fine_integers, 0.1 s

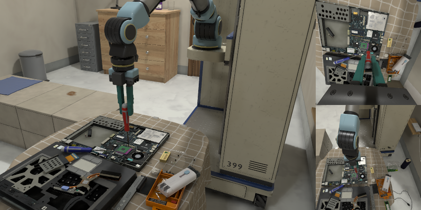R 812 -209 171, 0 1 -100, -3 100 1, 17. Camera 1417 174 513, -83 -38 -41, -42 91 0
81244,-20948,17074,426,-31370,-214,1738

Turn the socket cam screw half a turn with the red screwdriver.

81176,-21008,17082,403,-31377,-219,818
